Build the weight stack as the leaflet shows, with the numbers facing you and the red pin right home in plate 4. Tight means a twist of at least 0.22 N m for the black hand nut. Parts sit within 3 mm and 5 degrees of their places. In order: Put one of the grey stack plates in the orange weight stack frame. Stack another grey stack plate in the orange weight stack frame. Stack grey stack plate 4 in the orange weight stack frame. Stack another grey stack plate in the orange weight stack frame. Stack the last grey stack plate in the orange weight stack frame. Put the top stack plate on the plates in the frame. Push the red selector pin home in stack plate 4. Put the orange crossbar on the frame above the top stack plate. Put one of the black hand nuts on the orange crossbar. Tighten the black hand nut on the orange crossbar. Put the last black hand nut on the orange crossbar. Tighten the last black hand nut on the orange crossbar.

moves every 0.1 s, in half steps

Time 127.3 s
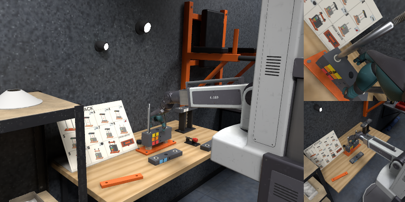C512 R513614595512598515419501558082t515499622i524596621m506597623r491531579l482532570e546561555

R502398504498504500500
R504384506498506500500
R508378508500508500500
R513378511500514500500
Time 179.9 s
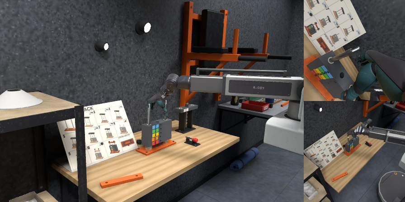C512 R513592595514595527417496556093t515490622i521603619m504604623r488604620l472601599e555544559

R524474537498502500500t500501500i500501500m500499500
R546476568496506500500i500499500
R563486595494506500500t500498499i500501500
R572494606494506500500t500499500i500499500
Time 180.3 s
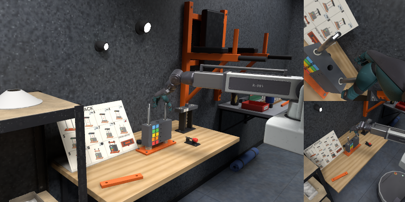C512 R522587607514596524419498558093t515492622i521602619m504603623r488603619l472600599e562539571

R572502608494506500500
R572508606494504500500
R572512606490502501500
R570512606484498503500
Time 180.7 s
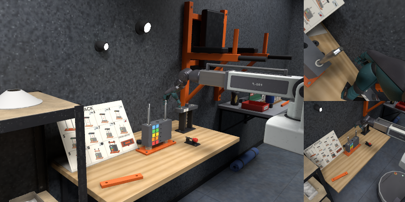C512 R538589630514597517420501561093t515492622i521601619m504603623r488603619l472600599e575539592

R568508608482494503500
R568500610482492503500
R564494611484494501500
R562494613488498501500
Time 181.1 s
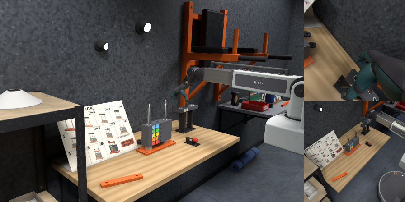C512 R552589653512599505418507556093t515492622i521601619m504603623r488603619l472600599e587538619

R560502609492502500500
R556516599494504500500
R544528580496504500500
R525532547
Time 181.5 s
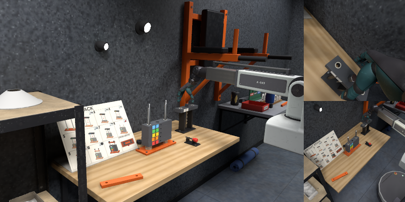C512 R564592674511599499418510557093t515492622i521601619m504603623r488603619l472600599e596540640

R509526520500502500500
hold
hold
R500500500
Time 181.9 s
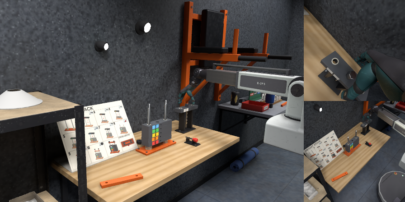C512 R565596676511599499419510558093t515492622i521601619m504603623r488603619l472600599e597543643

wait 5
R500500500
hold
hold
R502510502500500498500
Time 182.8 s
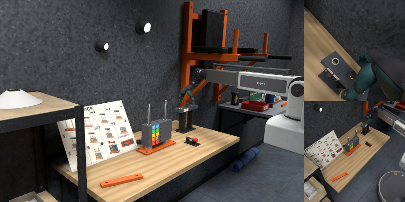C512 R565596676512599499419510558093t515492622i521601619m504603623r488603619l472600599e597543642

R502520502
R502530502502500498500
R502538502
R502544502
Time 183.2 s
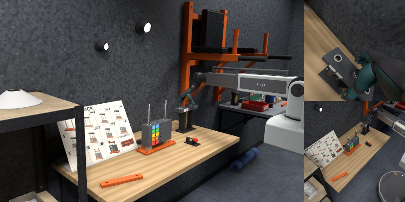C512 R566603676513599500419511558093t515492622i521601619m504603623r488603619l472600599e596548642

R502542502
R500532502
R500522500
R500512500
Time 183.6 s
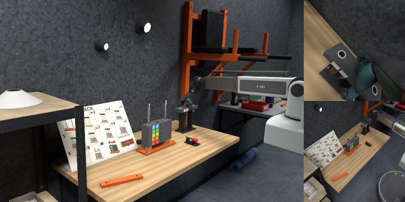C512 R566610676513599500419511558093t515492622i521601619m504603623r488603619l472600599e596554642

R500506500
hold
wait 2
R500504502t500503500i500499501m500496500r500496500l500499501
R498508504t500505500i500498501m500495500r500494500l500498501
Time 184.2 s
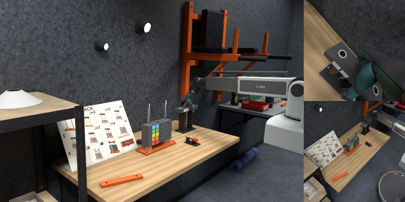C512 R566610676513599500419511558093t515492622i521601620m504603623r488602619l472600599e596555642

R496510506m500495500
R496508504500500502500t500504500i500498501m500495500r500495500
R498504502t500504500i500496501m500495500r500495500
R500502502t500504500i500496501m499495500r500495500
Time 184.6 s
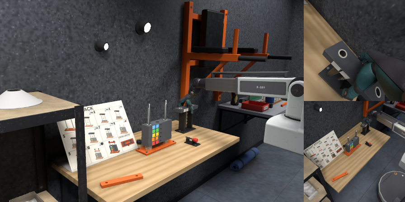C512 R565612677512599500419510558084t515498622i521598621m505596623r488595619l472598600e596557643

Rt500504500i500496501m499495500r500495500l500503499
Rt500504500m500495500r500495500
Rt500504500m500495500r500495500
Rt500504500i500498500m500495500r500495500
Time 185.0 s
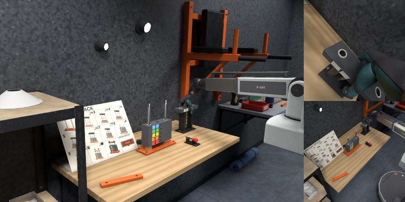C512 R565612677512599500419510558075t515503622i521595622m504590623r488589619l472601599e596557643

Rt500503500m500495500r500495500
Rt500503500i500497501m500495500r500495500
Rt500503500i500495501m500495500r499495500
Ri500492501m500495500r499495500
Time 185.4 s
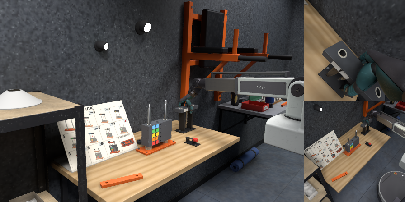C512 R565612677512599500419510558066t515506622i521591622m504584623r488583619l472601599e596557643

Rt500502500i500491501m500495500r500495500
Rt500502500i500493500m500495500r500495500
Rt500503500i500494500m500495500r500495500
Rt500503500i500496500m500495500r500495500
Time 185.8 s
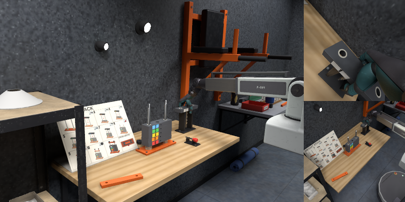C512 R565612677512599500419510558056t515509622i521581623m504578623r487577619l472601599e596557643

Rt500498500i500495500m500495500r500495500
Ri500495500m500495500r500495500
Ri500495500m500495500r500495500
Ri500495500m500495500r500495500
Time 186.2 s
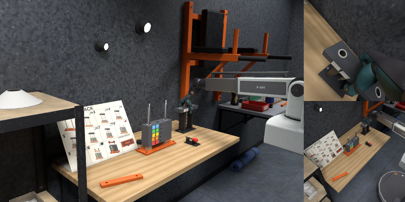C512 R565612677512599500419510558051t515507622i521576623m504572623r488571619l472601599e596557643

Ri500495500m500495500r500495500
Ri500495500m500495500r500495500
Ri500495500m500495500r500495500
Ri500501500m500495500r500495500
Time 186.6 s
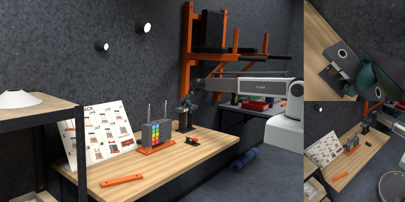C512 R565612677512599500419510558046t515507622i521571623m504565623r488565619l472601599e596557643

Ri500501500m500495500r500495500
Rm500495500r500495500
Rm500495500r500501500
Rm500495500r500501500
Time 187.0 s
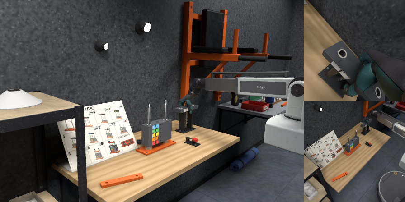C512 R565612677512599500419510558045t516507622i521572623m504560623r487562620l472601599e596557643

Rt500508499i500495499m500499499r500497499
Rt501521498i500488498m500496498l500499500
Rt502532493i499482496m501492495r501495498l500499501
Rt502530493i499482496m501490495r501494498
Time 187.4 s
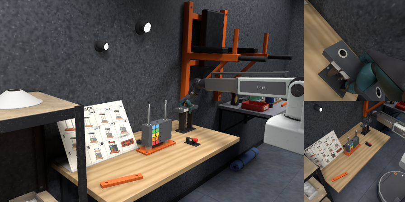C512 R565613677512599500419510558034t516515622i521569623m504558622r487562620l472600599e596557643

Rr501493498
Rt500525494
Rl500499501
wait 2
R498494500
R498490500m500492497l500499501
R498484500
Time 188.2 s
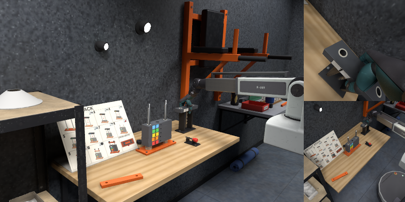C512 R565613677512599500419510558033t517516622i521569623m505558622r488561620l472599600e596557643

R498476500
R500466500t501528493i500483496m500493497r500495498l500499501
R502460500
R502462500
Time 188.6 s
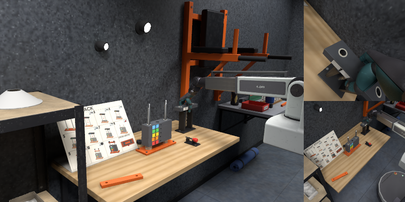C512 R565609677512599500419510558033t517516622i521570623m504558622r487562619l472597601e596554643

R500456500l500499501
R500462500
hold
R502486498
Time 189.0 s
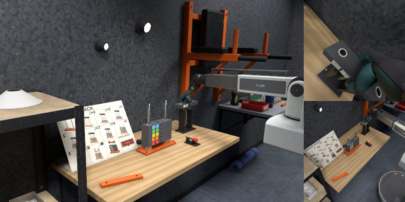C512 R565605678512599500419510558033t518516622i521570623m504558622r487562619l472596601e596550643

Rr501496499l500498501
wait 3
Rr500495498l500498501
hold
R502484498
R504484498
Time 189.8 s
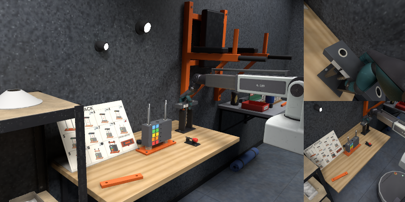C512 R565605677512599500419510558033t518516622i521570623m504559622r487562619l472593603e596550643

Rl501498501
R502486498
hold
R500484498
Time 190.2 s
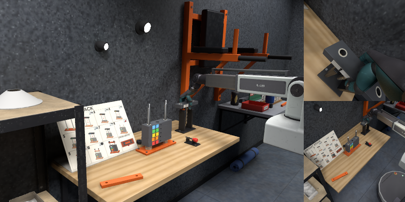C512 R565605677512599500419510558033t518516622i521570623m504559622r487562619l472591604e596550643

R502468498r501496499l500498501
R502450498
R502436498
R500428498
